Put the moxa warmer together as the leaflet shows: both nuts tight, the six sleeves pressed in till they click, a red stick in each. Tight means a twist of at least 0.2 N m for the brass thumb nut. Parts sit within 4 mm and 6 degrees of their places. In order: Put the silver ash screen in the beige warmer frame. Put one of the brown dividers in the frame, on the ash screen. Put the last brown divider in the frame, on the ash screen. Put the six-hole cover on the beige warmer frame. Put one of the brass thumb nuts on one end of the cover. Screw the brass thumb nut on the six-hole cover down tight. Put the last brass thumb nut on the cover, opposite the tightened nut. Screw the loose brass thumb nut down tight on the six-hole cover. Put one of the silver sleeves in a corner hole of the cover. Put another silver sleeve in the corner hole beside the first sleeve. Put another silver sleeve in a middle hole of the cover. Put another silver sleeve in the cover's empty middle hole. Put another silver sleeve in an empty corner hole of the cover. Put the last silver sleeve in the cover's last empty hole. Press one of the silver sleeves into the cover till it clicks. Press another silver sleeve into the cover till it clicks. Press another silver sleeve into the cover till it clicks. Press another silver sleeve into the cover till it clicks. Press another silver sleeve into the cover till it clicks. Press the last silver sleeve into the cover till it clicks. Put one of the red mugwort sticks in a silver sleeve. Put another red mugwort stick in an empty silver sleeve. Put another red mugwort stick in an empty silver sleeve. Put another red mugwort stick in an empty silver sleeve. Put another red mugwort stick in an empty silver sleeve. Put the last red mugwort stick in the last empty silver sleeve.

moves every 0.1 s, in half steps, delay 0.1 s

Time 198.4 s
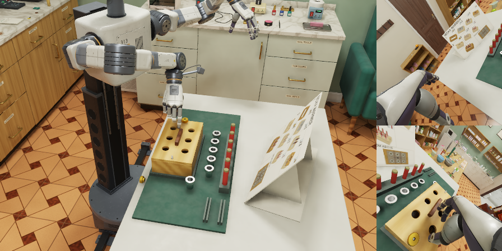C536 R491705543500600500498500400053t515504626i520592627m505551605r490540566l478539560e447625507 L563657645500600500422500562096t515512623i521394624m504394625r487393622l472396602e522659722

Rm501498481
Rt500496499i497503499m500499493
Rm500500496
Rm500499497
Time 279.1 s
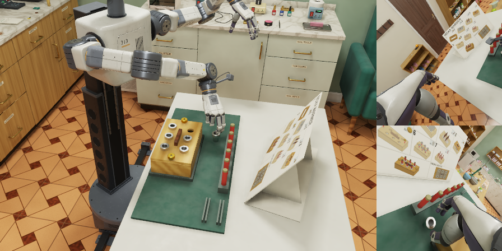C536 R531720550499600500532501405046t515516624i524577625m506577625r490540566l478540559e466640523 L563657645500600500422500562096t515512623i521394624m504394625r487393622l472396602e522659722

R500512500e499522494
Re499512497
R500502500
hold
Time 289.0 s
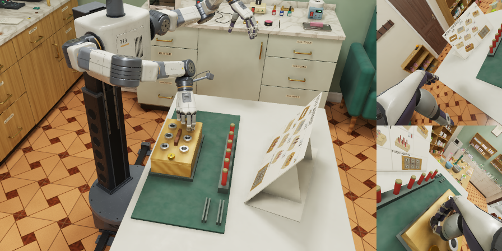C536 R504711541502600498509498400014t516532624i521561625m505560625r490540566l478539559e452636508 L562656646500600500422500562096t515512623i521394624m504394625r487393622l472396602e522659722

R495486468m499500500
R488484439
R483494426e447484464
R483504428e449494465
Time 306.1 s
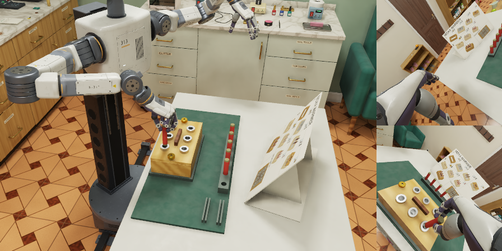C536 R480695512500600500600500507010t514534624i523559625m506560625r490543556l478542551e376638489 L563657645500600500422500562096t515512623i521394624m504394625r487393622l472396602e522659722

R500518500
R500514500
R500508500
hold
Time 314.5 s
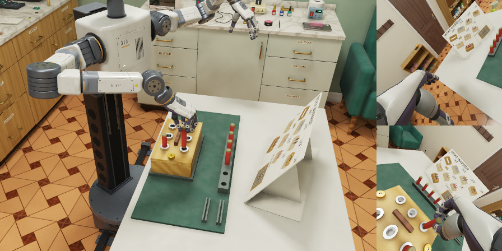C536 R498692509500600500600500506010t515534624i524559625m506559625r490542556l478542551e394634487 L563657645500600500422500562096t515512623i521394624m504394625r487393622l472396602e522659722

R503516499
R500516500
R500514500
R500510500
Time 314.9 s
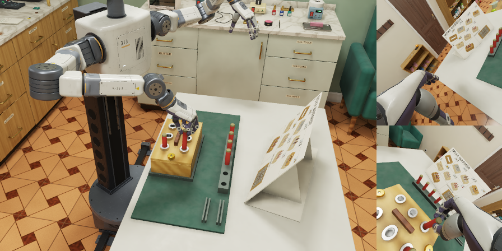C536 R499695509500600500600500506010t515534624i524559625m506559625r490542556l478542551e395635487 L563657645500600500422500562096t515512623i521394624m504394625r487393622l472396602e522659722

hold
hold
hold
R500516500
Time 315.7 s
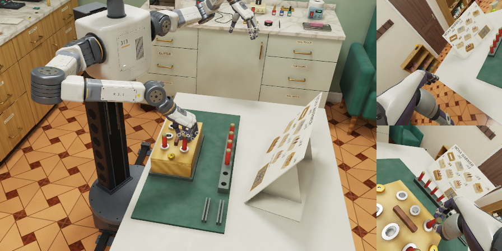C536 R499702509500600500600500506010t515534624i524559625m506559625r490542556l478542551e396638486 L563657645500600500422500562096t515512623i521394624m504394625r487393622l472396602e522659722

hold
hold
R500500500t500505499i500498499m500498499
Rt500499500i500499500m500499500
R500498500t500498500i500502500m500502500
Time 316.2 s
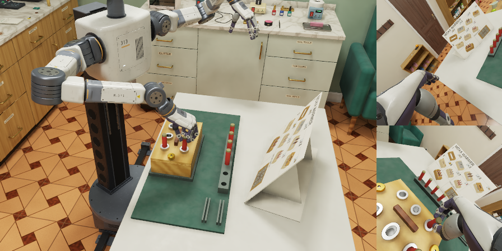C536 R498703509500600500600500506011t515533624i524559625m506559625r490542556l478542551e396638486 L563657645500600500422500562096t515512623i521394624m504394625r487393622l472396602e522659722

R500492500t500496500i500504500m500504500e503488502
R500472500t500493500i500509500m500510500r500499502l500499501
R504454501t500493500i500508500l501497503
R518460498t500496500r500499506l500499504
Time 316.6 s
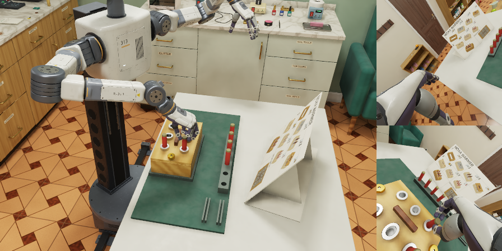C536 R499698509501600500600499506022t515528624i524565625m506565625r490541557l478541551e395635487 L563657645500600500422500562096t515512623i521394624m504394625r487393622l472396602e522659722

R540476498l500499503
R567494497l500501504
R587504496r500500502l501499504
R596510497r500500502l501499504e594500515
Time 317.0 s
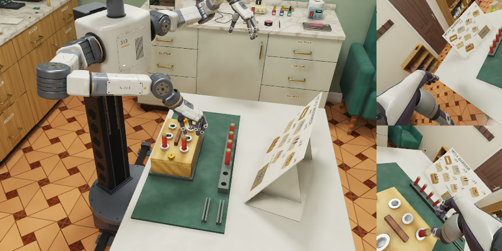C536 R509694508500600500600500506029t515525624i524568625m506569625r490541562l478540556e408634488 L562656645500600500422500562096t515512623i521394624m504394625r487393622l472396602e522659722

R596514497r500500502e593504519
R592522496r500500502e589516521
R585532495r500500502e583522524
R568544495e568530521
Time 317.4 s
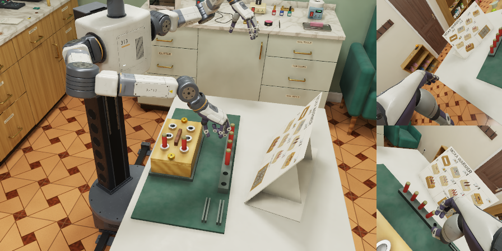C536 R529698507500600500600500506029t515525624i524568625m506569625r490540565l479539559e427636493 L563657646500600500422500562096t515512623i521394624m504394625r487393622l472396602e522659722

R548548496
R526542498
R510530499
R501518498
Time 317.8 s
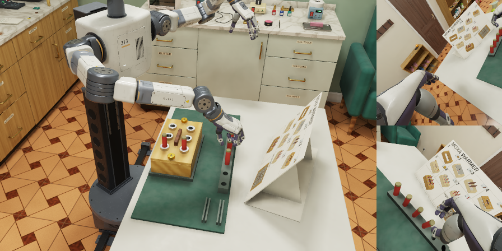C536 R538706507500600500600500506029t515525624i524568625m506569625r490540566l479539559e434641495 L563657645500600500422500562096t515512623i521394624m504394625r487393622l472396602e522659722

R500512500
hold
hold
hold
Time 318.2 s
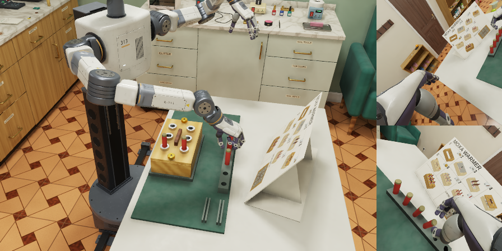C536 R539709507500600500600500506029t515525624i524568625m506569625r490540566l479539559e435643495 L563657645500600500422500562096t515512623i521394624m504394625r487393622l472396602e522659722

hold
R498514499
R500528500
R500530500
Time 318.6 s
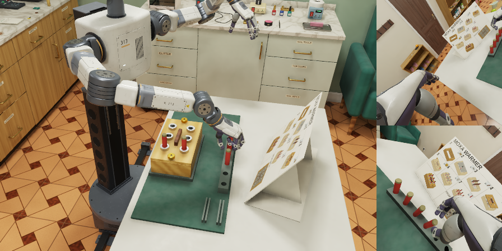C536 R538712507500600500600500506029t515525624i524568625m506569625r490540566l479539559e435645495 L563657645500600500422500562096t515512623i521394624m504394625r487393622l472396602e522659722

R500524500
R500514500
hold
hold
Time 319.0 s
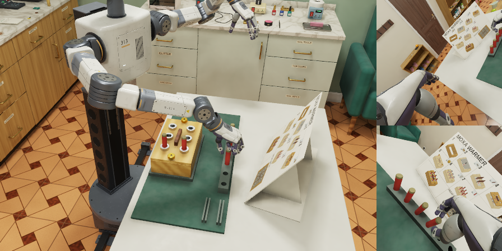C536 R538715507500600500600500506029t515525624i524568625m506569625r490540566l479539559e435646495 L563657645500600500422500562096t515512623i521394624m504394625r487393622l472396602e522659722

Rt500505500i500495500m500494500
Rt500501500i500499500m500499500
Rt500505499i499498500m500497499r500500499l500500499
Rt500503500i500496500m500495500r500500501l500500501
Ri500496500m500495500r500500501
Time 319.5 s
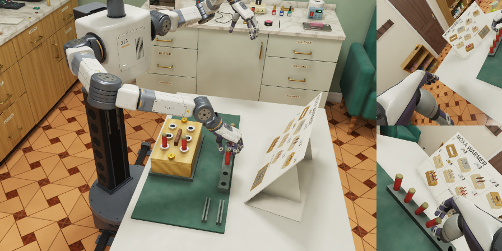C536 R538715507500600500600500506023t515528624i524566625m506566625r490540565l479539559e435646495 L563657645500600500422500562096t515512623i521394624m504394625r487393622l472396602e522659722

Ri500496500r500500501l500500501
Rt500503500i500496500m500496500
Ri500496500
Rt500503500
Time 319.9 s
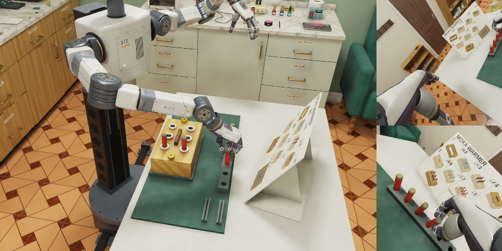C536 R538715507500600500600500506014t515531624i524561625m506560625r490540567l478539560e435646495 L563657645500600500422500562096t515512623i521394624m504394625r487393622l472396602e522659722

Rt499500500i499500500m500499500
Rt500504499i499499499m500498499r500500499l501500499
Rt501509498i499497499m500496498r500500497l501500497
R500496500t501511497i500495499m500495498
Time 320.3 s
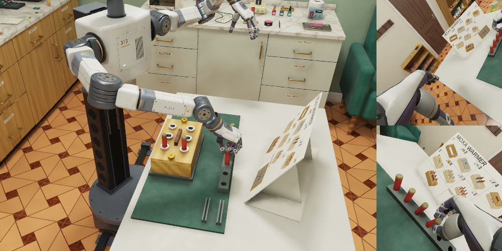C536 R538715507500600500600500506012t515532624i523560625m506559625r490540566l479539560e435646495 L563657645500600500422500562096t515512623i521394624m504394625r487393622l472396602e522659722

R500470500i500495499m500495498r500500497e497478501
R496440502500498500500i499494498m500494498r500500497l501501497
R483418508500496500500t500510497i499494498
R464410514500492500500r500500497
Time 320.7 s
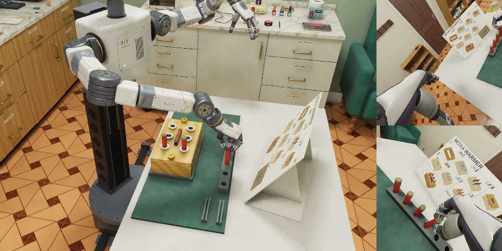C536 R538709507500600500600500507010t516534624i524559625m506559625r490540563l479539557e434643495 L563657645500600500422500563096t515512623i521394624m504394625r487393622l472396602e522659722

R441422520500490500500r500500497l500500498e442456483
R423438528502488501500e429460481
R412456535501488503500t501510497m499494497r500501497l500500498
R406468536501486503500
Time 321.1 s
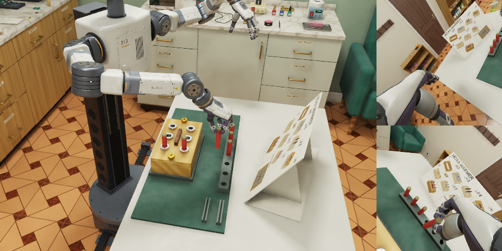C536 R524691512501600500599499515010t515533624i524558625m507559625r490540559l479540554e418632490 L563657645500600500422500562096t515512623i521394624m504394625r487393622l472396602e522659722

R402480538502486501500
R399486538502486501500r500501498l500501499e414496488
R399492538500486500500e413498492
R402496538500488500500e416504496
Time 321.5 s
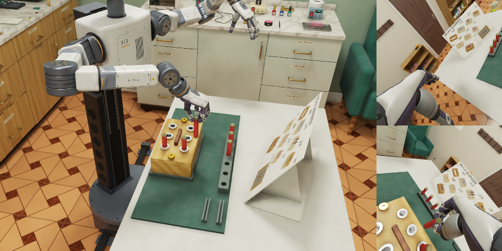C536 R503687520501600500597499525010t515533624i524558625m506558625r490541557l479540552e400631488 L563657645500600500422500563096t515512623i521394624m504394625r487393622l472396602e522659722

R409504535502490501500r499501499l500501499
R425510529501492503500
R452518518
R476524510502498501500
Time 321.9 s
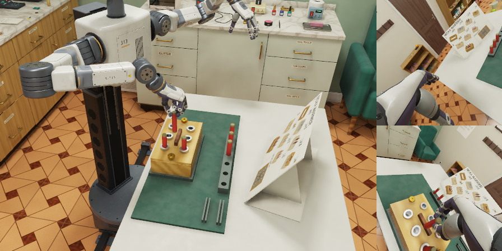C536 R485688527501600499595500531010t515533624i524558625m506558625r490542556l478541551e386634488 L562656645500600500422500563096t515512623i521394624m504394625r487393622l472396602e522659722

R492520504
R496514502
R497506501
hold
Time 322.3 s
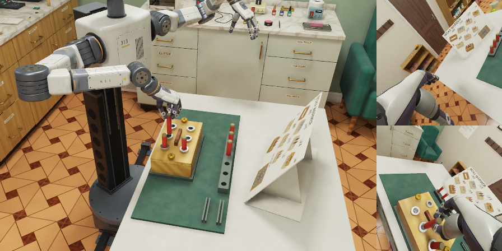C536 R483691528501600500595499531010t515533624i524558625m506558625r490542556l478542551e385636488 L563657645500600500422500562096t515512623i521394624m504394625r487393622l472396602e522659722

hold
hold
R502502501499498502500
R501506503
